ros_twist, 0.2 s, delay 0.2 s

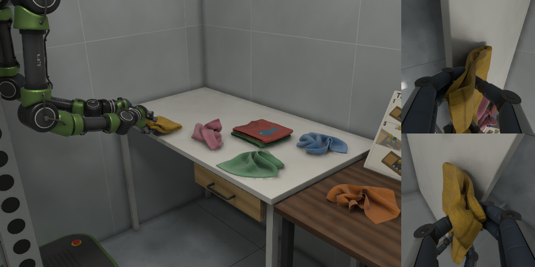R 518 -79 832, 65 36 -66, -58 -32 -75, 5, tips 0 -11 143, 12 12 145, -12 10 145. L 523 33 833, 75 -7 -66, 66 -6 75, 3, tips 0 8 142, 12 -12 145, -12 -12 145. Base. Camera -307 -1548 1479, 55 74 -38, 79 -61 -5

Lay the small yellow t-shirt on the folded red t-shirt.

right_twist: {linear: {x: 0.000, y: -0.002, z: 0.091}, angular: {x: 0.00, y: 0.00, z: 0.00}}
right_gripper: {position: 0.000}
right_thumb: {thumb_x: 0.000, thumb_y: 0.007, thumb_z: -0.003}
right_index: {index_x: 0.000, index_y: 0.000, index_z: 0.000}
right_middle: {middle_x: 0.000, middle_y: 0.000, middle_z: 0.000}
left_twist: {linear: {x: 0.000, y: -0.002, z: 0.094}, angular: {x: 0.00, y: 0.00, z: 0.00}}
left_gripper: {position: 0.000}
left_thumb: {thumb_x: 0.000, thumb_y: 0.000, thumb_z: 0.000}
left_index: {index_x: 0.000, index_y: 0.000, index_z: 0.000}
left_middle: {middle_x: 0.000, middle_y: 0.000, middle_z: 0.000}
cmd_vel: {linear: {x: 0.000, y: 0.000}, angular: {z: 0.00}}
